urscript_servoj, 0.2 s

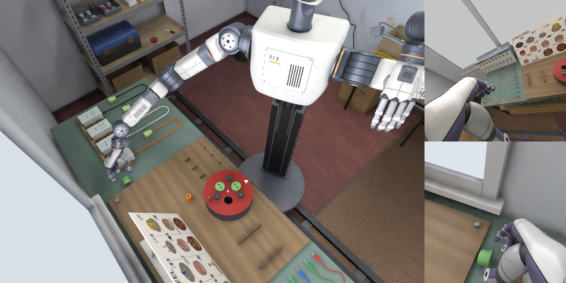R joints 21 51 -21 49 89 -34 -7, 573 -563 59, 17 38 -91, 91 -42 0, 37, tips 15 11 124, 15 82 126, 6 44 74, -10 40 66, -22 39 60. L joints 129 88 -57 143 119 -110 60, 250 300 568, 0 0 -100, -100 0 0, 96, tips 15 12 123, 21 -106 124, 4 -106 125, -13 -107 122, -28 -104 102. Torso joints 826. Base. Camera 908 164 1177, -49 -32 -81, -46 89 -7
servoj([0.3624, 0.8877, -0.3711, 0.8626, 1.5546, -0.5897, -0.1269]) # right
rq_move(158) # right
set_thumb([0.015, 0.011, 0.124]) # right
set_index([0.015, 0.082, 0.126]) # right
set_middle([0.006, 0.044, 0.074]) # right
set_ring([-0.010, 0.040, 0.066]) # right
set_little([-0.022, 0.039, 0.060]) # right
servoj([2.2469, 1.5404, -1.0035, 2.4991, 2.0705, -1.9142, 1.0476]) # left
rq_move(0) # left
set_thumb([0.015, 0.012, 0.123]) # left
set_index([0.021, -0.106, 0.124]) # left
set_middle([0.004, -0.106, 0.125]) # left
set_ring([-0.013, -0.107, 0.122]) # left
set_little([-0.028, -0.104, 0.102]) # left
set_torso([0.826])
set_base([0.000, 0.000, 0.0000])

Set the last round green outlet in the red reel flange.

servoj([0.3583, 0.8737, -0.3806, 0.8507, 1.5338, -0.5678, -0.1203]) # right
rq_move(157) # right
set_little([-0.021, 0.039, 0.060]) # right
set_base([0.000, 0.000, -0.0001])
